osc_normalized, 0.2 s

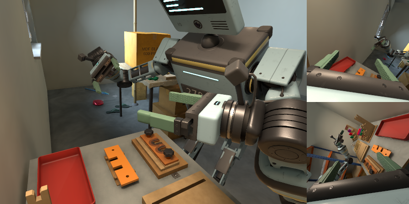R 479 -205 257, 28 92 -27, 51 -38 -77, 110. L 565 182 307, 29 -96 -7, -96 -29 0, 110. Base. Camera 800 417 453, -62 -68 -38, -75 66 4

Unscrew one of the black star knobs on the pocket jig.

[-0.067, 0.244, -0.083, -0.041, 0.321, 0.068, -1.00, 0.000, 0.000, 0.000, 0.000, 0.000, 0.000, -1.00, 0.000, 0.000, 0.000]
